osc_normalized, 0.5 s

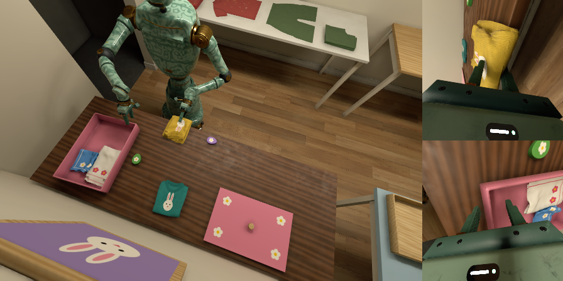R 634 -48 114, 34 6 -94, 92 18 34, 55. L 476 228 15, 91 0 -42, -42 -1 -91, 36. Base. Camera 1054 601 1124, -41 -10 -90, -33 94 5

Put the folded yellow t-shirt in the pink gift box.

[0.000, 0.000, 0.000, 0.000, 0.000, 0.000, -0.01, -0.003, -0.004, -0.002, 0.000, 0.000, 0.000, 0.48, 0.000, 0.000, 0.000]
